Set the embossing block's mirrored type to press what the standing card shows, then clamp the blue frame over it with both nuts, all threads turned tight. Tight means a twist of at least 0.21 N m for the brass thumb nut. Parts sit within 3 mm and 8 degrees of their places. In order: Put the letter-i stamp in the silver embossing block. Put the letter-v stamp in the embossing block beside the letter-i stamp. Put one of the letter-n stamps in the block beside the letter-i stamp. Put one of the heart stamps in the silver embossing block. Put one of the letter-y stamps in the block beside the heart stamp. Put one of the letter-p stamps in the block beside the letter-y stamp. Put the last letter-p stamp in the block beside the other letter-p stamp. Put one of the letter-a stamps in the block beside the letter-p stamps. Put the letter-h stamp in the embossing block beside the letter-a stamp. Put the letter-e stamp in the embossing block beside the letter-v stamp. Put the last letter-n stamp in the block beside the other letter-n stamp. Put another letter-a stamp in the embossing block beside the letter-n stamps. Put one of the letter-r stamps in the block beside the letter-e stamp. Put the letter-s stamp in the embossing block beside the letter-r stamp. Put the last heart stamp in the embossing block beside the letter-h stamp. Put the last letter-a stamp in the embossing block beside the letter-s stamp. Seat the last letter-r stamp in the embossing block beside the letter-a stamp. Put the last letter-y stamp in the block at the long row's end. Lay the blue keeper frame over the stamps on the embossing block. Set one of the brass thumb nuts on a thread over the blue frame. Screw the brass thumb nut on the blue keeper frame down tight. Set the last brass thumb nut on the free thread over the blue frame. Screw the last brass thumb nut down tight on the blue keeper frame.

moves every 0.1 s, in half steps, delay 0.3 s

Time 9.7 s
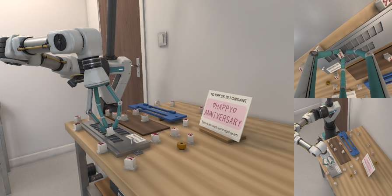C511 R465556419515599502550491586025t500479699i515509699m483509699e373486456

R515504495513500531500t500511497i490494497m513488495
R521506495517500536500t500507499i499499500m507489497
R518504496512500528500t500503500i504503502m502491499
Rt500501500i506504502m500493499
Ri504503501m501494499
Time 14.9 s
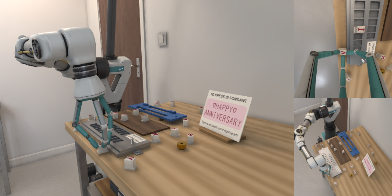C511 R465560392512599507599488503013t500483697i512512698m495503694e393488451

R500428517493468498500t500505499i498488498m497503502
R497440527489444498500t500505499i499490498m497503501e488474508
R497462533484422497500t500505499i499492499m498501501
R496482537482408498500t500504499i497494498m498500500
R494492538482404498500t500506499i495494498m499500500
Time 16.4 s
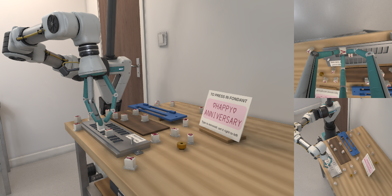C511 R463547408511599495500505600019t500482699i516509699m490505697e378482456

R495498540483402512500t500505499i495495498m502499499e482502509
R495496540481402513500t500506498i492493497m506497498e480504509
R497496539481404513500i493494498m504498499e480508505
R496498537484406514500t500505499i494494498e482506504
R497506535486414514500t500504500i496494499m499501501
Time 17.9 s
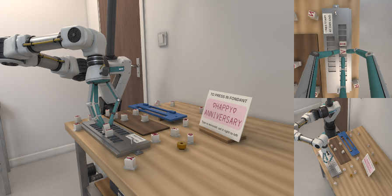C511 R461554424510598482401509494024t500481700i517510700m486508699e367486459

Rt500501500
hold
R501498502499498498500t500503499i497497499m502499500
R501502502501498496500t500504499i496496499m503498499
R501504502500498494500i495496499m503498499
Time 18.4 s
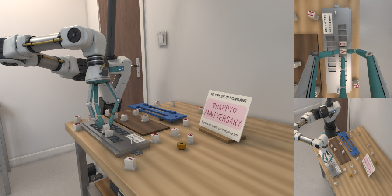C511 R461554424510598482401509494025t500481700i517510699m484509699e367486459

R501506502500500494500t500503499i496496499m501499500
R499506504t500502499i498497499m499501500
R495504504m498501501
R492502503501500502500t500501500i499497500m498501501
R496500501503500509500t500502500i498496499m500501500
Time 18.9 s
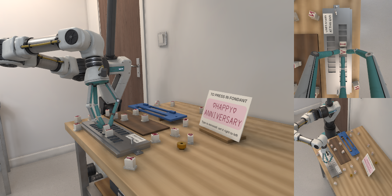C511 R461556424513598482401512493022t500482699i516510699m487507698e365488459

R504500499509500520500i497496499m501500500
R515502495515500531500i498498499
R521504493517500536500i499499499m499500500e604472470
R518502496512500528500t500502499
Ri500499500
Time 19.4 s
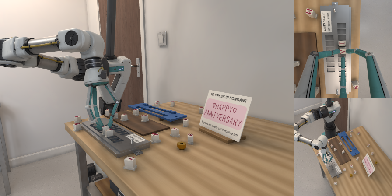C511 R460556424506599486400506494023t500480700i516509699m486508699e372486457

Ri498498500
Rt500504499i494495498m503498499
hold
Rt500503500i496497499m502499500
Rt500501500i499499500m499501501
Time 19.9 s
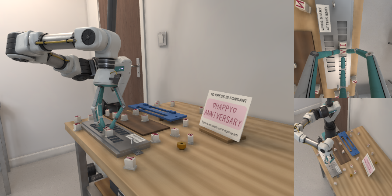C511 R461557423492599493401491494024t500481699i517510699m485508699e382483455

Rt500499500i501500500m497502501
Rt500498500i502501500m497502500
Rt500497500i502501500m496502500
Rt500497500i503501500m497502500
Rm496502500
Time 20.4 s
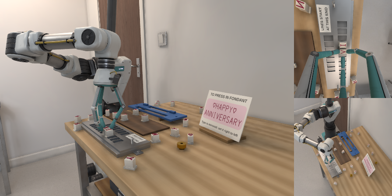C511 R461557423492599492401491494024t500481699i517510700m486508699e382483454

Rt500499500
R501494504t500497500i502501500m496502500
R501478504i502501500m497502501
R505458507
R517442524499502498500
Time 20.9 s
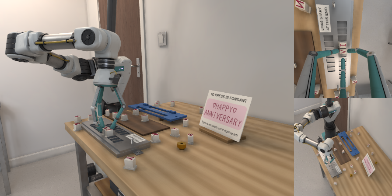C511 R461557423492599492401491494033t500477699i520512700m481511699e382483454

R531436546501506497500
R552450577501510497500
R567466600501514497500
R576486615501516497500
R581494622501516497500
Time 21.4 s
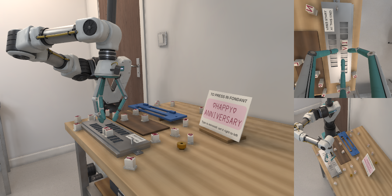C511 R464549427493599493400492495039t500474699i522513700m478513700e383480455

R584496623501516497500e570472501
R584498623503516497500e577466507
R584496623502518495500e577468509
R583498621502518495500
R583498621502518495500
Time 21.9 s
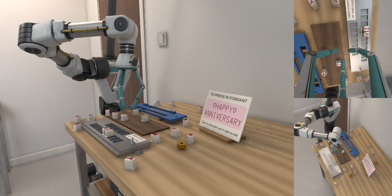C511 R480545451494600494400494506039t500474699i522513700m478513700e396474455

R582498624503516497500
R582498624503516497500
R582498624503516497500e602482530
R583498621503518497500e602482536
R584498623502518495500e602484543
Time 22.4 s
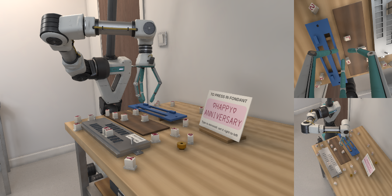C511 R499545478496600496402497520039t500474699i522513700m478513700e416468458

R584498623502516495500e599486548
R581500622502516495500e600488556
R580498620503516497500e598490561
R577502617503516497500
R568512603503514497500
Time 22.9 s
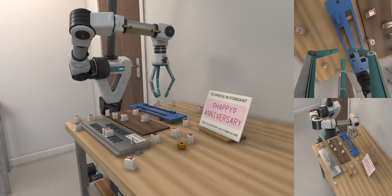C511 R518545506498600498405498533039t500474699i522513700m478513700e440463468

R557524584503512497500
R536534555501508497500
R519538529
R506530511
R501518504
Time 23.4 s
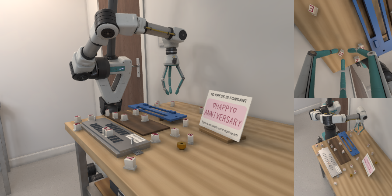C511 R535548531499600500410499544039t500474699i522513700m478513700e463462483

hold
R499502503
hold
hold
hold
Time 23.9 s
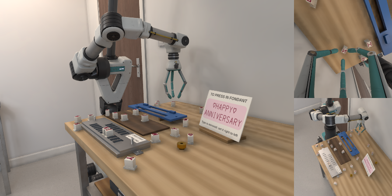C511 R537553533500600500411500545039t500474699i522513700m478513700e465464483

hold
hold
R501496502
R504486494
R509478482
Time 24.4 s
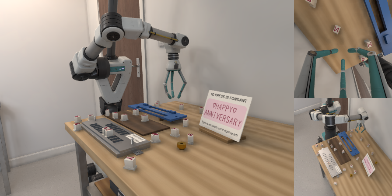C511 R536553533500600500411500545039t500474699i522513700m478513700e465464483

R516478462500498500500
R523484445
R528494435500498500500
R529500432500498500500
R524510447
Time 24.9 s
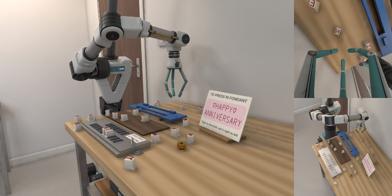C511 R538550529500600500410500544039t500474699i522513700m478513700e463465482

R515518465
R507518485
R503510497
R501504502
hold
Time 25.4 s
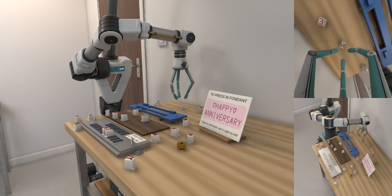C511 R543552517500600501410499543039t500474699i522513700m478513700e463468479

hold
hold
R504486494500496500500
R509478484500492500500
R515486476499490498500
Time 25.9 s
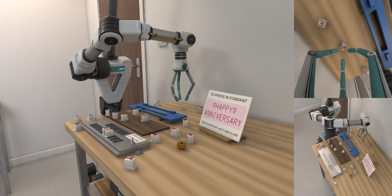C511 R544553516500600500410500543039t500474699i522513700m478513700e463469478

R515506476499490498500
R509514484
R504512492
hold
R501500502
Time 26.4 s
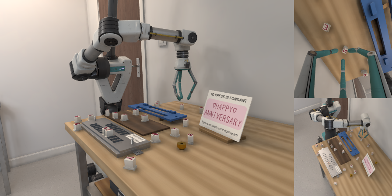C511 R546553512500600501407500537039t500474699i522513700m478513700e463471478

hold
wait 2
R501510504
R501520504
R501530502499498503500e509512501
R501530502
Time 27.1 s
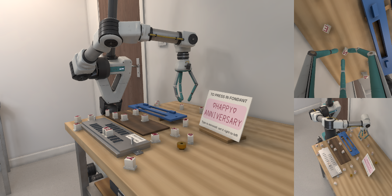C511 R546554511501600500407501537039t500474699i522513700m478513700e463471477

R501526502
R499520503
R499512503
hold
hold
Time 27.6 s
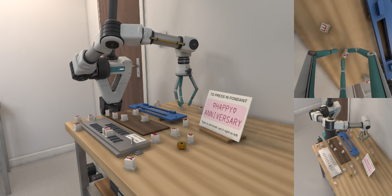C511 R546560511500600500407500536039t500474699i522513700m478513700e465473477

hold
Rt500502500i497499500m503498500
Rt500505500i496497500m505497500
Ri496497500m505497500
Rt500500501i499500500m501500500
Rt500507498i490495497m510494497
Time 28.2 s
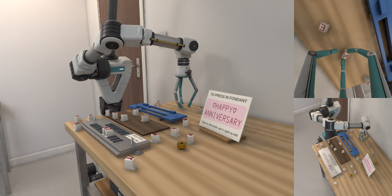C511 R546561511500600500407500536033t500477699i520511700m480511700e465474477

Rt500502500i499499500m501499500
R501496502t500505499i493496498m508496498
R501482502t500498501i500502501m500502501
R500464500
R494440494502502499500m499503500
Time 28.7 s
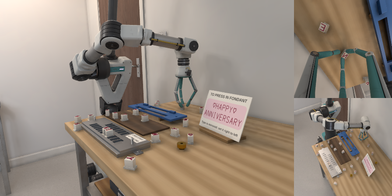C511 R546561511500600500407500536024t500482699i517508699m483508699e465474477

R486424484502504499500
R465422455504508499500m501501499
R444434426504512501500
R425458401507518502500i499500499m501499500
R417478389507520502500
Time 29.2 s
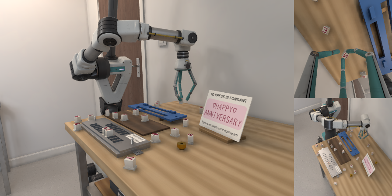C511 R544548508500600501408500539027t500481699i517510700m483511700e460469476

R412492382508520504500i499499499e401514441
R411498381508520504500e401518448
R411500381508520504500m502499500e399520455
R410500383508520504500i499500500e408522460
R410500383508520504500m502499499e412522467
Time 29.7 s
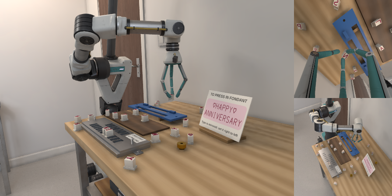C511 R526543483500600507414496551026t500481699i517509699m483510700e438469463

R412500382508520504500i498500500
R412496382506520504500
R412496382506520504500
R411498381506520504500
R411500381508520504500
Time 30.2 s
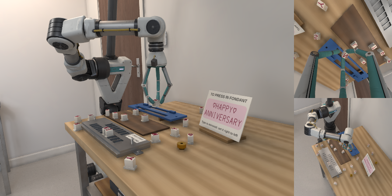C511 R508543459500599513423491563026t500481699i517510700m483509699e420472456

R412498382508520504500e461522491
R412498382506520506500m502500500e475518494
R413500384506520506500i497500500
R417508389506518506500
R430526408504516505500
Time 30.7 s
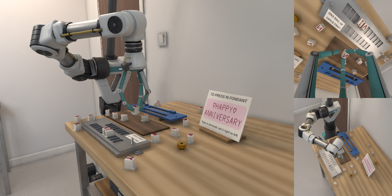C511 R488543432499598520434485573026t500481699i517510700m483509699e406478453

R446542430503512503500
R470550462m502500499
R488548483i498499499
R497534499
R501518502
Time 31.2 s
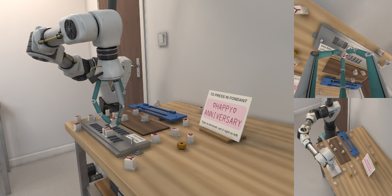C511 R472549410499597525444479580026t500481699i517510700m483509700e404483451

R501506504498500501500m503500500
R501500504i498500499
hold
hold
hold
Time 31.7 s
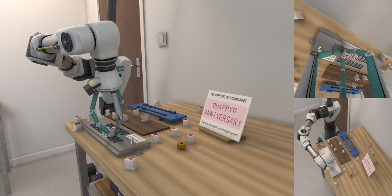C511 R471555409499597524444479580026t500481699i517509700m483510700e403487450

R499500504501500504500
R500504506502502506500m503500499
R502506506
R501506504499500504500
R499504498i497500500
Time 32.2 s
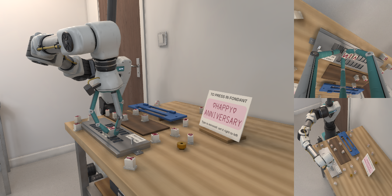C511 R471555409498597524444478580026t500481699i517509699m483510700e404487450

R498502494498500501500
R496500499489500500500
R494500506478500499500
R496498518465500497500
R500502525461500497500i497500499m503499499e435470514
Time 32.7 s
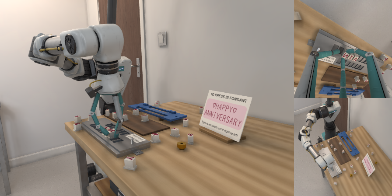C511 R471557408496597524445477581026t500481699i517510700m484510700e406488450

R501500521471500497500
hold
R501498504496500499500
Ri498500499
hold
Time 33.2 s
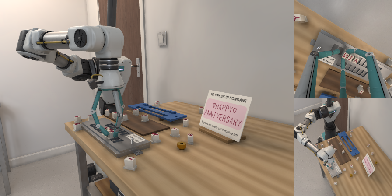C511 R470558410497600502445497583026t500481699i516510699m483510699e394482452

Rt500497500i501501499m501501499
Rt500495500i503503500m498502499
Ri503503500
Rm497502500
R501494504t500498500i504501501m496502501
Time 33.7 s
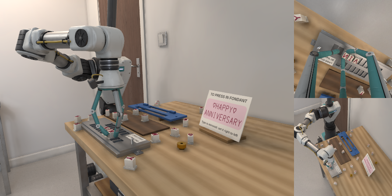C511 R470558410497600501445498584030t500478700i518511699m483511699e393481453

R505478502
R513458502499496498500
R540446499498486494500
R571446498498474488500
R606462495496460482500
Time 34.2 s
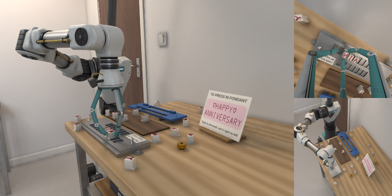C511 R471556410497600501445498583038t500474700i522513700m478513699e393481453

R631480492492450477500
R645492491489446476500
R650498492487446475500e592526495
R650498492485446476500e594526501
R645498491483448474500
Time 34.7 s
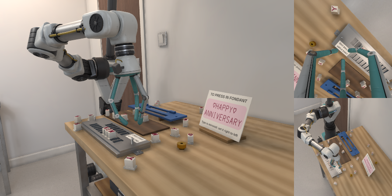C511 R495548408511599499423509563039t500474700i522513700m478513699e408481452

R633502492481452477500
R614508494483460481500
R583516496486470486500
R552524499490480491500
R525522500
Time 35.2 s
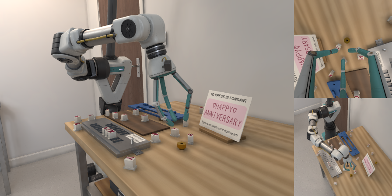C511 R527548405529596495408529527039t500474700i523513700m478513699e428487453

R509512501
hold
R499500504
hold
hold
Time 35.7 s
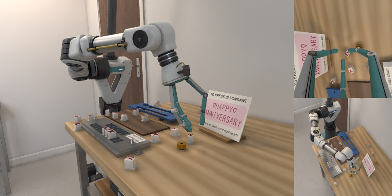C511 R535552404533594494408534518039t500474700i523513700m478513699e432490453

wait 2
R499508503
R498518501
R498528501
R499530503
R499526503
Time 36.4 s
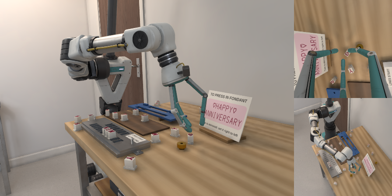C511 R535553404533594494408534518039t500474700i523513700m478513699e432491453

R499518503
R499510503
hold
hold
R501498504
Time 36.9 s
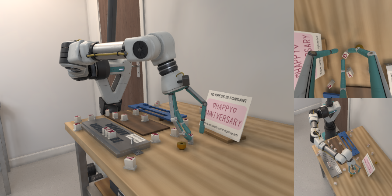C511 R534559404533594494408534518039t500474700i523513700m478513699e431494452

hold
Rt500503500i497498500m502498500
Rt500505500i495497500m504497500
Rt500505500i495497500
Rt500501500i498499500m501500500
Rt500508498i490494497m509495497
Rt500501500i499499500m502499500
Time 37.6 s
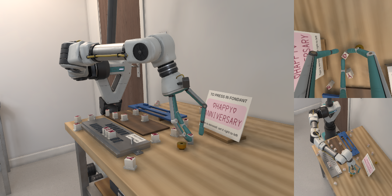C511 R534560404533594494408534518031t500478700i519511700m481511699e431494452

R499494504t500503499i494497498m505497499
R499480504t500497501i501502500m501501501
R498460505i501503501
R485438512501504502500i501503501
R467426522501510504500
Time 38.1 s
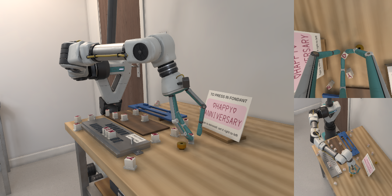C511 R534560404533594494408534518023t500483699i516508699m483509699e431494452

R435432540503520508500
R406448558504530511500i499500499
R383470571505538515500e392448502
R373486579506540517500i498500499e390454507
R369496580504542518500i498499500e398460510
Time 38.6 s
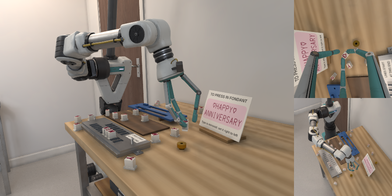C511 R527547408530595492409531525027t500481699i518511700m483510700e421484452

R369498580503542516500e397466515
R369498580502542516500m502500499
R369498580502542516500
R371500579500544517500i498499499
R375502578499542515500
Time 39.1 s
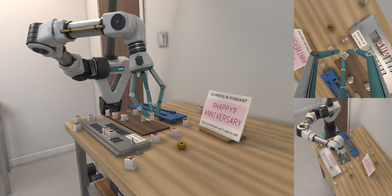C511 R500545423518598487417522551026t500481699i517510700m483510700e400475454

R389512569498538513500e425496522
R408526558498530511500m502499500e440504517
R441538538498520507500e467512507
R471544521499510504500e483514500
R490532508e494514496
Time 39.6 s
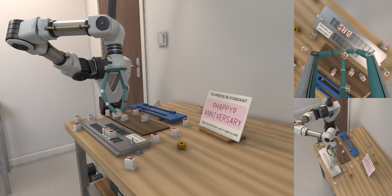C511 R468546441502598482437515577026t500481699i517509699m483510699e377471460

R499518504
R501506502
hold
Rm503500499
Ri498500500
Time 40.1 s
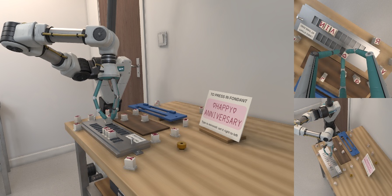C511 R462554444498598482442514580026t500481699i517509699m483509700e375473460

hold
hold
hold
R497500503502500493500i497500499
R495504504504498488500
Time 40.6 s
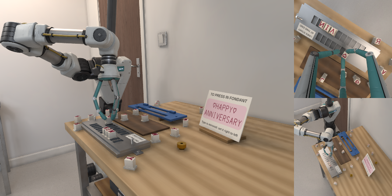C511 R462554444498598482442514580026t500481699i517510700m484510699e375473460

R493506505
R499506503m502499499
R505504502
R510502503499500498500i497499499
R506502506494500489500
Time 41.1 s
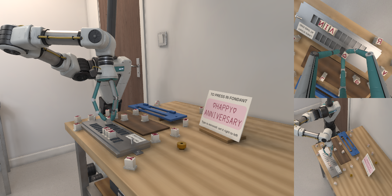C511 R462555444503599484442515580026t500481699i517510700m484510699e371476461

R499502509491500480500m502500500
R487504511485500469500
R481506511484500465500i496500500
R484504510486500473500
Ri496500500
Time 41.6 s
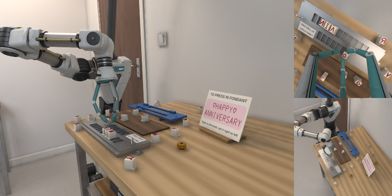C511 R463556444509598481443520580026t500481699i518509699m484509699e368478461

hold
Ri496500499
hold
Rt500497500i498501499m500501500
Rt500495500i501503499m497503499
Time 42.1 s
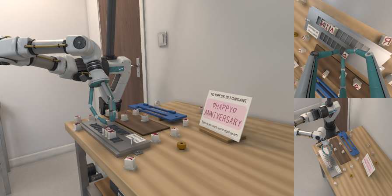C511 R461557445525593473448536577026t500481699i517510700m483510700e355485466

Ri502503499m496503499
Rm497502500
R501496502t500498500i504502500m497501501
R503480501
R504462494500502500500i503500501
